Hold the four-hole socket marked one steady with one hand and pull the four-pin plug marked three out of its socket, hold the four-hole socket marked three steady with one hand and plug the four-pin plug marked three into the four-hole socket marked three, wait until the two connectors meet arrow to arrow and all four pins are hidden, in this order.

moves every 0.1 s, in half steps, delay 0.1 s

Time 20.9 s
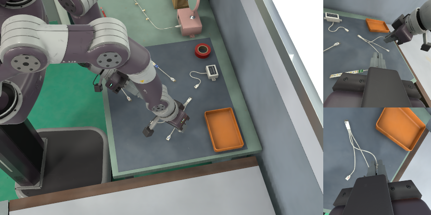C560 R522765380538592506571476433009e475647373 L492754405581547464471477407003e452657422

R484492511542560485500
R484492511549556488500
R484494511557550490500
R484494513562544495500
R480494514567538499500
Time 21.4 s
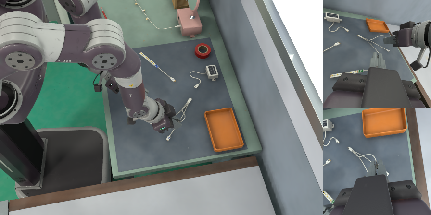C560 R519763383556581517521506402009e473648371 L492754405581547464471477407003e452657422

R480494516569532502500
R478496516570526508500
R478496516573520514500e521542446
R478494516574514518500
R477496518573506524500 L499498496
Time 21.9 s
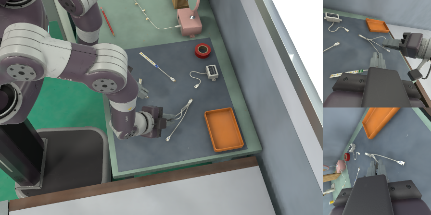C560 R514762387561566544493560420009e475656360 L492754405581547464471477407003e452657422

R473496519572500528500 L500496490
R470496517569494535500 L500494486
R470496517563488538500 L500496486
R470498517553482538500 L500496486
R474500517542480533500 L500496488
